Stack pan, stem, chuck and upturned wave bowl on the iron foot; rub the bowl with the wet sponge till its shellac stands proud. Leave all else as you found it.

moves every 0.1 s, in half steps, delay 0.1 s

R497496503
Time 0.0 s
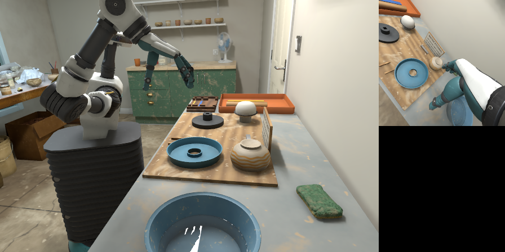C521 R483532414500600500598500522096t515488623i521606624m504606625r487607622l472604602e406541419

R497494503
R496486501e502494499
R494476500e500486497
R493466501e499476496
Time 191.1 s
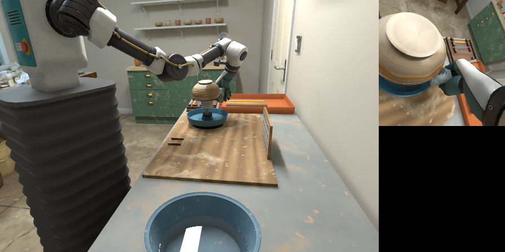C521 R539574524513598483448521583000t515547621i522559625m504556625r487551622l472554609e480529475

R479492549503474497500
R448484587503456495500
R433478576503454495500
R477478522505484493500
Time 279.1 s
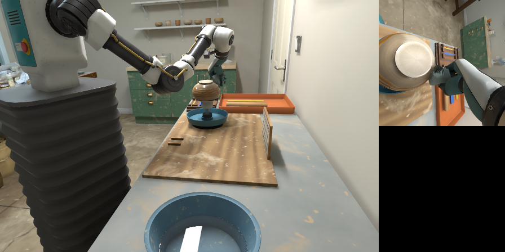C521 R535556529538592504444520580000t516546621i522559625m504556625r487551622l472554609e477538467

R495482485506504492500
R470482542505468493500
R446488562502450496500
R441500548499456498500
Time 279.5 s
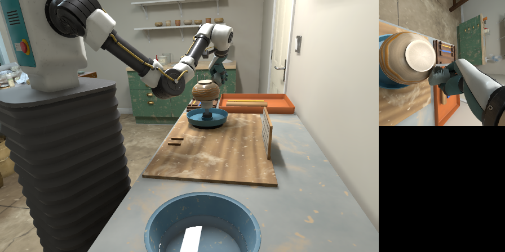C521 R534553529542590510441519579000t516546621i522558625m504556625r487551622l472554609e477540460

R484504509498488501500
R532502473497524503500
R554504443498542504500
R546508443497540505500
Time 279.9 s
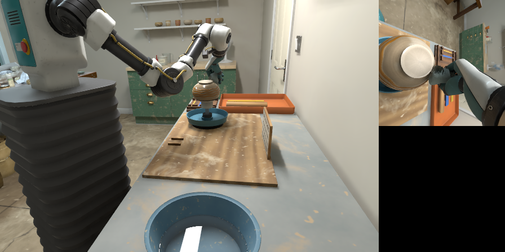C521 R533554529541591509440519578000t516546621i522559625m504556625r487551622l472554609e476540464

R515504493495508504500
R479498549497472503500
R444496569500452500500
R433496547500456497500
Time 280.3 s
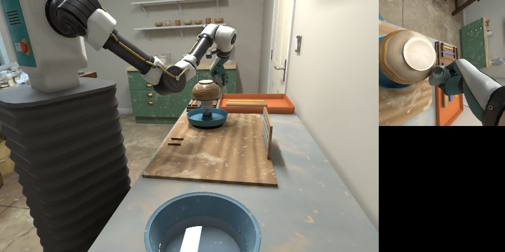C521 R533555532537592510434519573000t516546621i522558625m504556625r487551622l472554609e477537468

R474492504502490496500
R527488464505524496500
R549488437506544495500
R535492436506540495500
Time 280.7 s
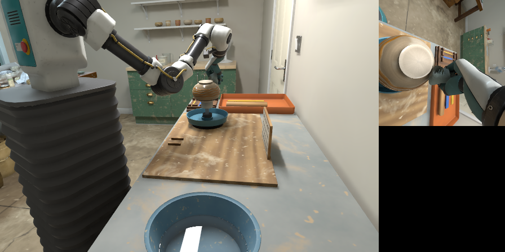C521 R533554530540591510438520576000t516546621i522559625m504556625r487551622l472554609e476539465

R504490486505508496500
R474488541502472499500
R446494562497452500500
R441504548496456501500
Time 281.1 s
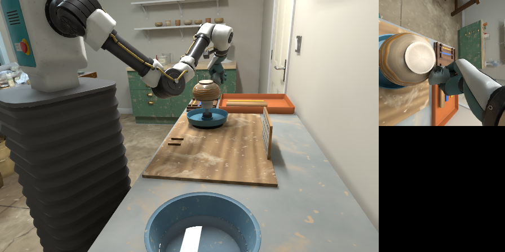C521 R533553530542590513437519575000t516546621i522559625m504556625r487551622l472554609e477540461

R488510513494490505500
R543514476494526508500
R569524446491542511500
R561532442489540512500
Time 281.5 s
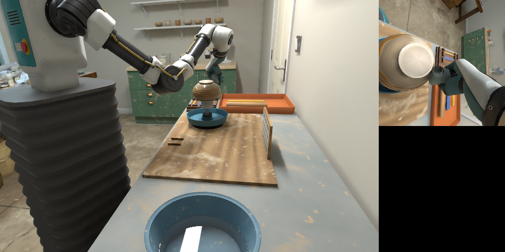C521 R533556531537592508436519574000t516546621i522559625m504556625r487551622l472554609e477538467

R528536489488512513500
R490536550488480513500
R450534574485460513500
R419534562484452511500
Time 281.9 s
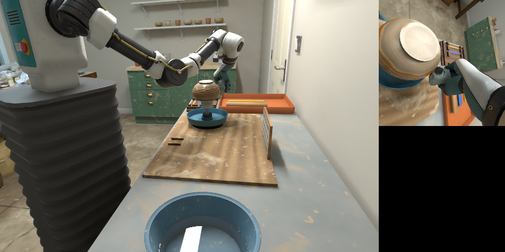C521 R536566533527596498432520570000t516546621i522558625m504556625r487551622l472554609e478530476

R447532521486474512500
R516526476489512509500
R560520435492540507500
R558514417495546507500
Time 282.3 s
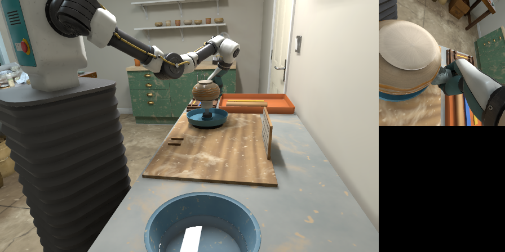C521 R535572531519598490430521569000t516546621i522559625m504556625r487551622l472554609e479527479

R525508455495524504500
R487500527500486500500
R446494570502460499500
R421488565500454497500
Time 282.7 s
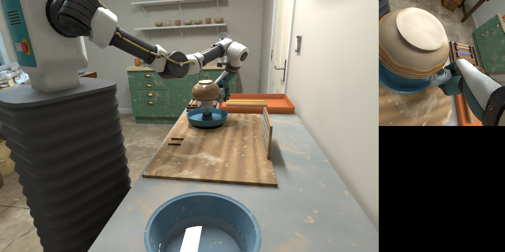C521 R534574532518598489428520566000t516546621i522558625m504556625r487551622l472554609e479525482

R453490525499478498500
R520496480502512499500
R564494443503538497500
R566488423505546496500
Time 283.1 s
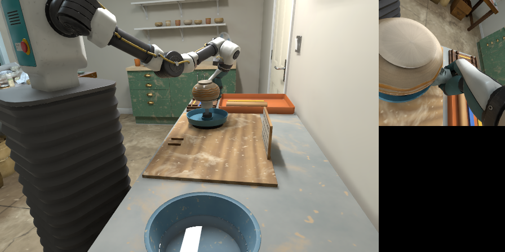C521 R534573531519598489429521568000t516546621i522559625m504556625r487551622l472554609e479527480

R531484463506522495500
R489480533509486492500
R444472577511462491500
R417464569511458491500
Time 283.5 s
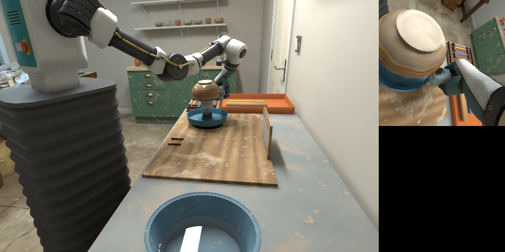C521 R535570534523597496428520567000t516546621i522558625m504556625r487551622l472554609e478528479

R450462524511480491500
R520462477511510491500
R563464441511532491500
R559466428512540490500
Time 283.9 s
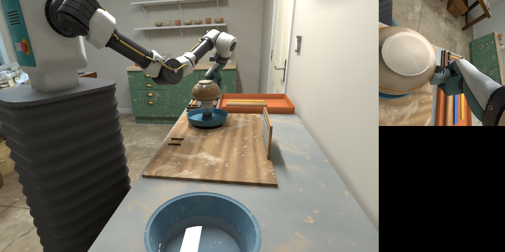C521 R533563535530595503428521566000t516546621i522559625m504556625r487551622l472554609e476532477

R533476440509532492500
R511486467503518495500
R498494491
R496498498500502500500
